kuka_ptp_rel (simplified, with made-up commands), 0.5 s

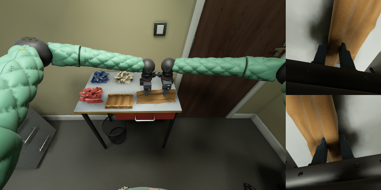R joints 85 42 -101 107 82 -77 -27, 733 -151 836, 0 0 -100, 100 7 0, 26. L joints 90 24 -107 102 86 -73 -8, 725 -27 836, 0 0 -100, -100 -6 0, 26. Torso joints 658. Base. Head 0 46. Camera 147 -2 1418, 69 0 -73, 0 -100 0

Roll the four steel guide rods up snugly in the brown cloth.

R: PTP_REL {A1 0.63, A2 -1.05, A3 0.87, A4 -2.56, A5 4.89, A6 -3.02, A7 -2.37}
R: GRIP(22.2)
L: PTP_REL {A1 -0.11, A2 -0.12, A3 1.69, A4 -2.37, A5 5.11, A6 -2.05, A7 -3.61}
L: GRIP(22.0)
